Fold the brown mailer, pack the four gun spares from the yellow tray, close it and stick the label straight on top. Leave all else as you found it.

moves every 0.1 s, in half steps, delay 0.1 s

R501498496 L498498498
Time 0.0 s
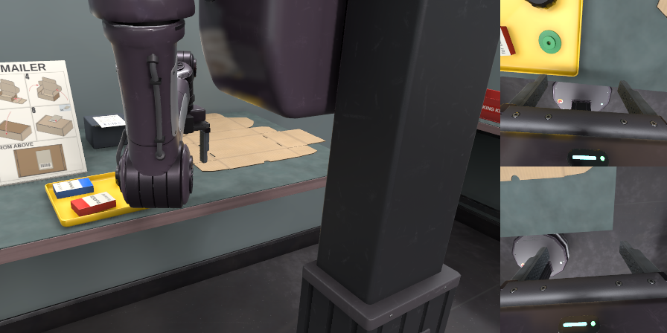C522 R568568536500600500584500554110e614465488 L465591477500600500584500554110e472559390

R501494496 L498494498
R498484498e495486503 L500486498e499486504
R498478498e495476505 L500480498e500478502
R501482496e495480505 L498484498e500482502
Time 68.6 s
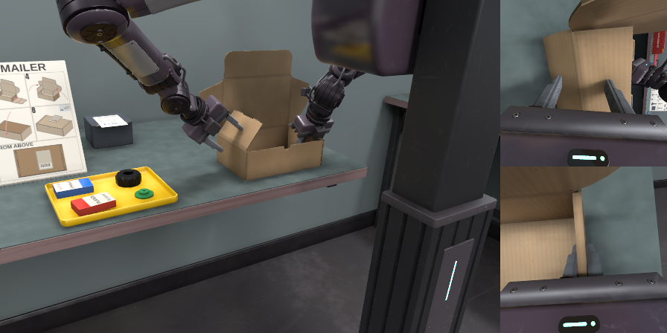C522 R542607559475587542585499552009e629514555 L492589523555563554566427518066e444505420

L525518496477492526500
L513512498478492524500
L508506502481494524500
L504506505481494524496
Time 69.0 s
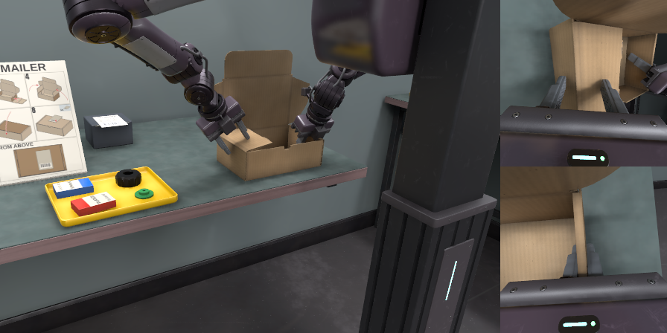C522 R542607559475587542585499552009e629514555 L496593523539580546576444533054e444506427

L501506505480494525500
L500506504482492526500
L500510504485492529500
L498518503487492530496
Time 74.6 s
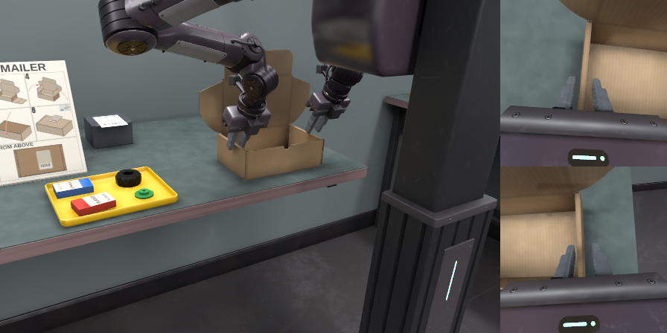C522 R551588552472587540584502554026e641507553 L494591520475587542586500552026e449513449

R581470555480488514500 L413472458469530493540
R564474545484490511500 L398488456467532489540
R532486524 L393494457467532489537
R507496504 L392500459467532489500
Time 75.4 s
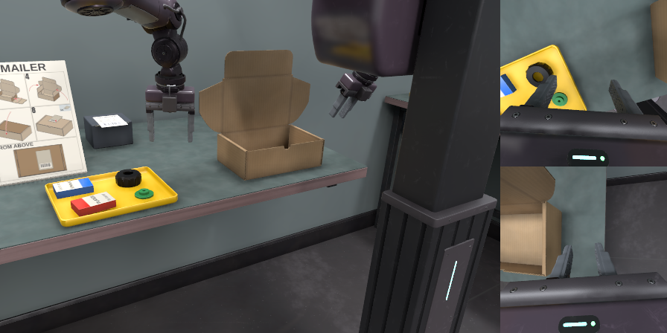C522 R568581564461589524578518559034e666491540 L453585502498600506600501510081e441496428

L404540462494506499500
L422538467
L461520484
R501500498499500502500 L491504495501500503500
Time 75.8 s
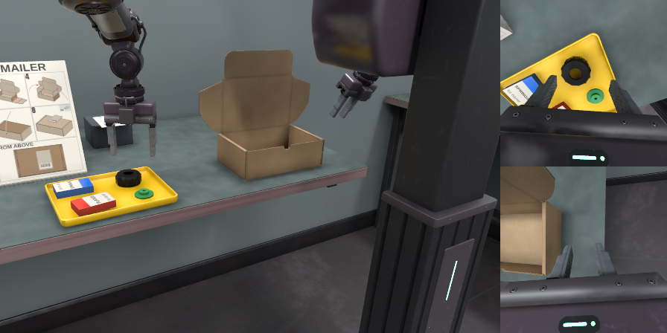C522 R568581564461589525579518559034e666491540 L433593494501600500600499503081e441496427

R503500499
hold
hold
hold
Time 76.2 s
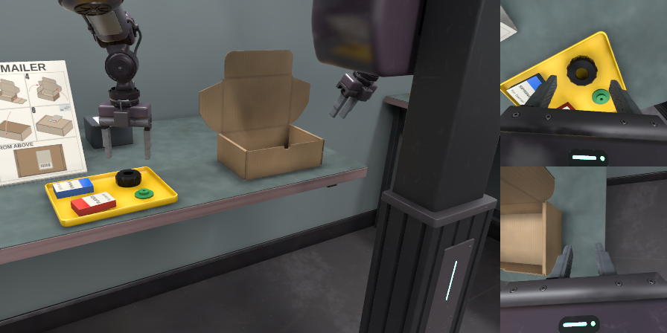C522 R568581564461589524578519559034e666491539 L432594494500600500600500503081e441496426

R501498498
hold
hold
R503498499 L500538496500502500500
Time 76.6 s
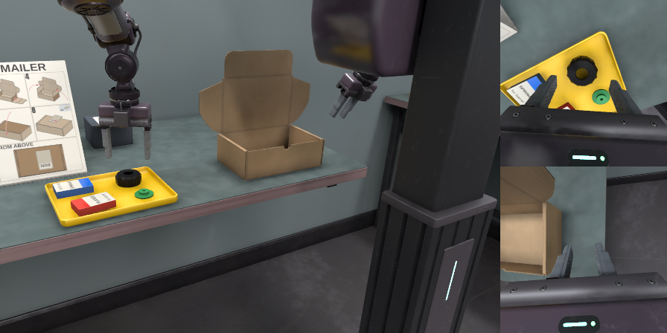C522 R568581564461589524578519559034e667491539 L432594494500600500600500503081e441496426

L498576492500504500500
L500576493
L500554496
L501526498
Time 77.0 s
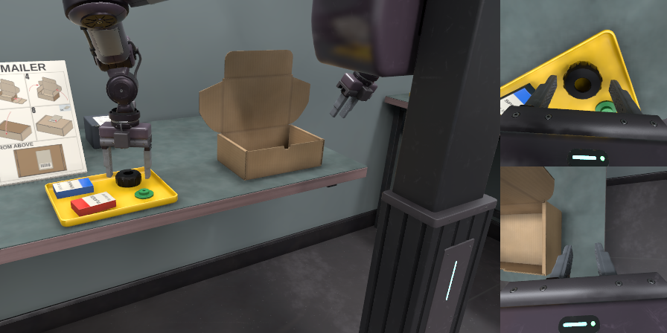C522 R569581564461589524578519559034e667491539 L431607493500600500600500502081e442501429

L503506499
L501498498
L502498497500500500460
L501498498500502500460
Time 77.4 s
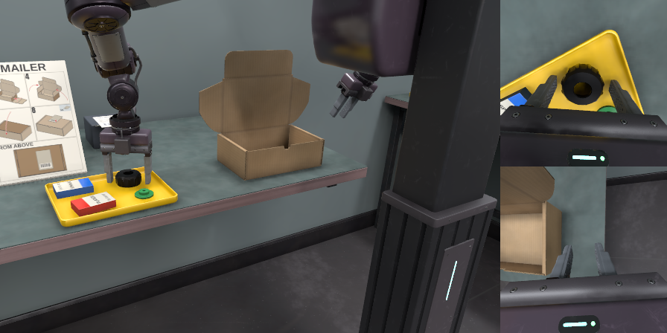C522 R569580564460589524578519559034e667491539 L431610493500600500600500502081e442502430

L501498498500500500460
hold
L501498498500500500460
L501500498500500500460
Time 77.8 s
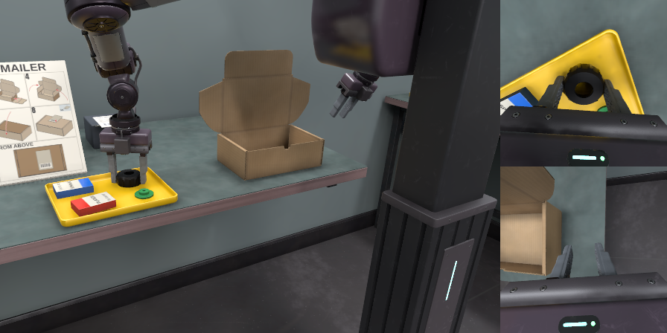C522 R569581564461589524578519559034e667491539 L431609493500600500600500502059e442502430

L501500498502500501490
L501498498502500501490
L501500498500500500490
hold
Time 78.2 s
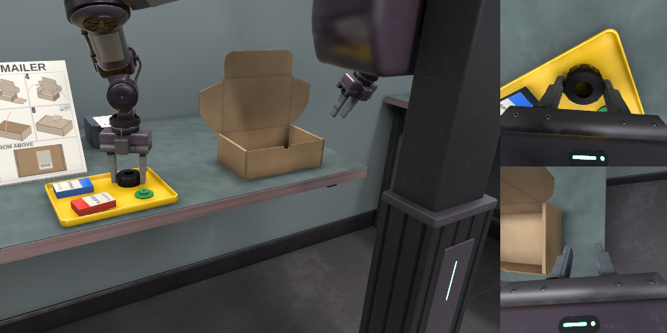C522 R569581564461589524578519559034e667491539 L431609493500600500600500502058e442502429

hold
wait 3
L503454499
L511412502e491462483
L539402509
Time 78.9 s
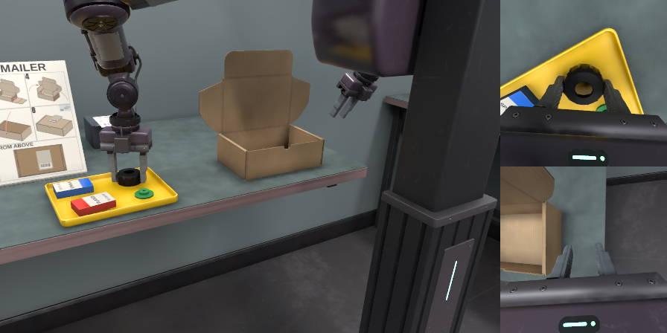C522 R568581564461589524578519559034e667491539 L431606493500600500600500501058e442501428

L571416517498502499500
L594436526498508499500
L609454532500516500500
L616470536500530500500e497484559
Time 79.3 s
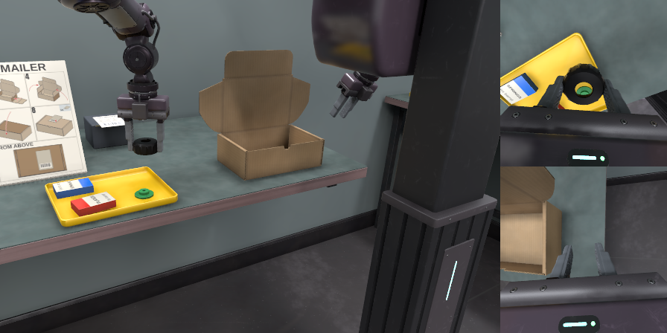C522 R569580564461589524578519559034e667491539 L445588497500600500600500499058e441495427

L617482537500540500500e500474579
L615492541500546500500e505476589
L615498545498550499500e515478604
L611498552500552500500e525482610
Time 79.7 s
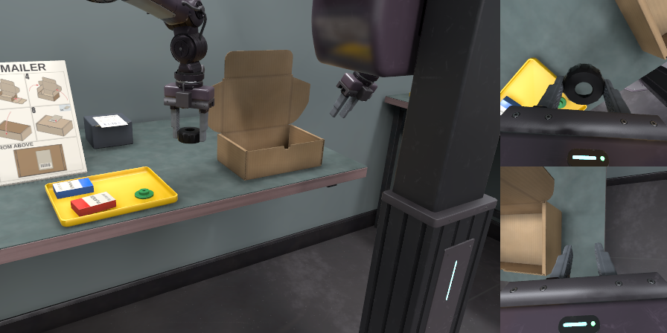C522 R569580564461589524578519559034e667491539 L470584505500600500596500471058e441491442

L608498557500554500500e537486613
L605498562501554498500e549482613
L600498567500552500500e562488611
L598498570500552500500e571498603
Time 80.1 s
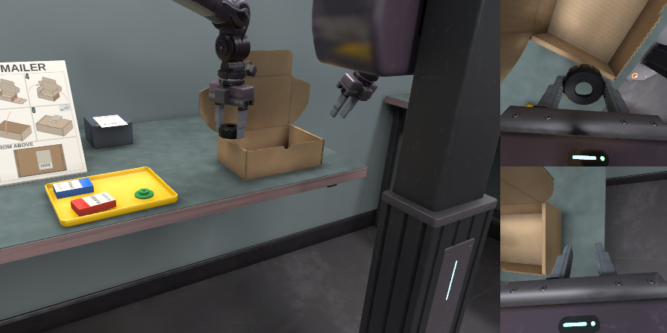C522 R569581564461589524578519559034e667491539 L494584518500600500576500435058e449487467

L593498567501548498500
L556498538501530498500
L518500509
L498498496
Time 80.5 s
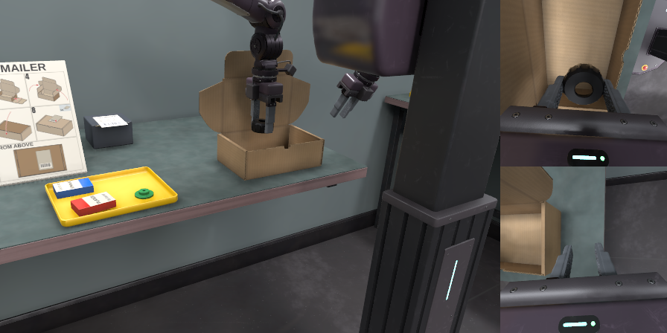C522 R569581565460589524578519559034e667491539 L513584532500600499551499414058e463487485

hold
R499498497
hold
L501520498
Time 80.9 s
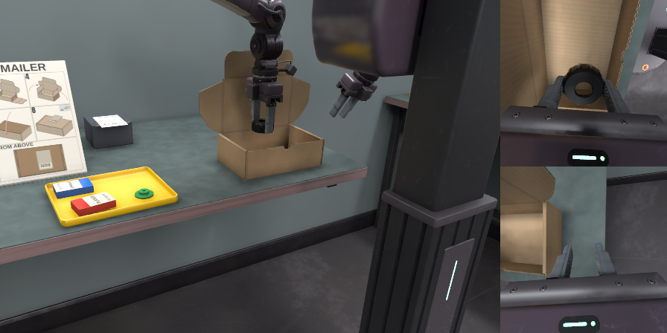C522 R568580564460589524578519559034e667491539 L512584532500600500551500414058e463487485

L499560497
L499588497
L499592497
L499580497e519540507
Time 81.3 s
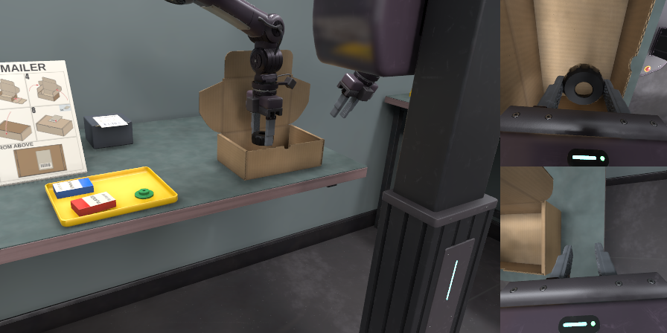C522 R569581564460589524578519559034e667491539 L513595532500600499551499414058e465494486

L499560497e518526509
L499536497502500501513e511518504
hold
hold
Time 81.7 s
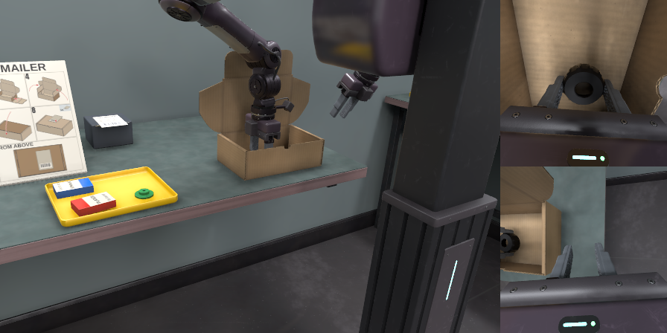C522 R569581564460589524578519559034e667491539 L512609532500600500551500414058e468500487

L499498497
hold
hold
hold
hold
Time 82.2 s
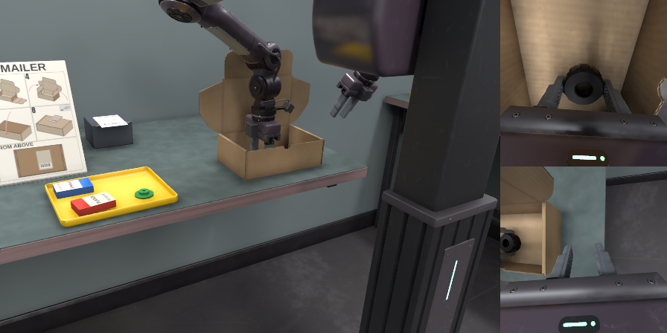C522 R569581564460589524578519559034e667491539 L512609532500600500551500414058e468501487

hold
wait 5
L498500496
hold
hold
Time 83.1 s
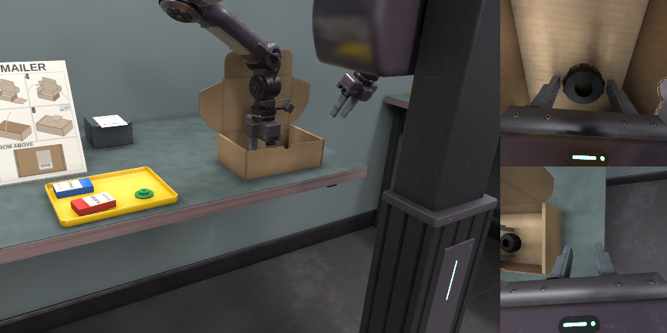C522 R569581564460589524578519559034e667491539 L512609532500600500551500414071e468501487

hold
L500454496
L500412496
L498396499
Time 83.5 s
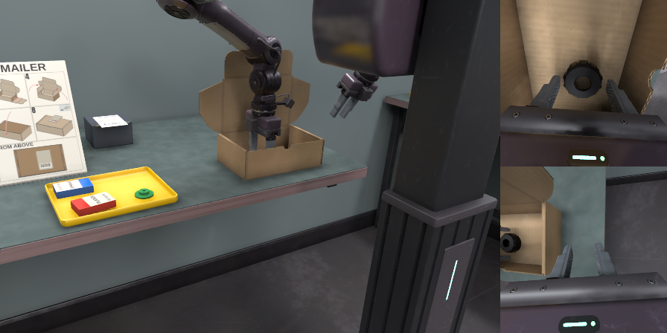C522 R569581564460589524578519559034e667491539 L512603531500600500551500414071e467499486

L492402493500496500492
L466428471500484500500e463458469
L438458447498474499500
L417482432498470499500
